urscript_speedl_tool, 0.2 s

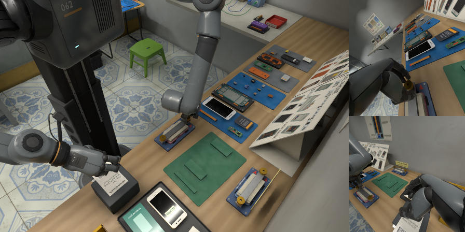R -188 617 375, 27 82 51, 88 0 -48, 34, tips 17 21 123, 26 72 124, 6 72 125, -13 40 67. L 71 762 673, 2 100 3, -44 4 -90, 31, tips 17 -23 123, 26 -70 125, 6 -71 125, -13 -40 66. Base. Camera 819, 1 75 66, 100 -2 0

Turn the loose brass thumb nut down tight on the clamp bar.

speedl(in_tool([0.000, 0.000, 0.000, 0.00, 0.00, 0.00]), a=5) # right
rq_move(163) # right
set_thumb([0.000, 0.000, 0.000]) # right
set_index([0.000, 0.000, 0.000]) # right
set_middle([0.000, 0.000, 0.000]) # right
set_ring([0.000, 0.000, 0.000]) # right
speedl(in_tool([0.000, -0.006, -0.002, 0.00, -0.04, -1.00]), a=5) # left
rq_move(172) # left
set_thumb([0.000, 0.000, 0.000]) # left
set_index([0.000, 0.000, 0.000]) # left
set_middle([0.000, 0.000, 0.000]) # left
set_ring([0.000, 0.000, 0.000]) # left
set_base([0.000, 0.000, 0.00])
